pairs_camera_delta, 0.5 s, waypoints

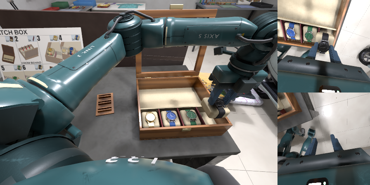R 416 102 230, 1 72 70, 100 2 -4, 45. L 262 26 383, 0 71 70, 100 -1 1, 37. Base. Head 32 45. Camera 436, 0 -71 -70

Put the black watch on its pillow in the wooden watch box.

R: position x=+0 y=+0 z=+0 | L: position x=+7 y=+11 z=+10 rotation rx=+0.0 ry=-1.4 rz=-1.4 grip=-6 | base forward=+0 left=+0 turn_left=+0.0
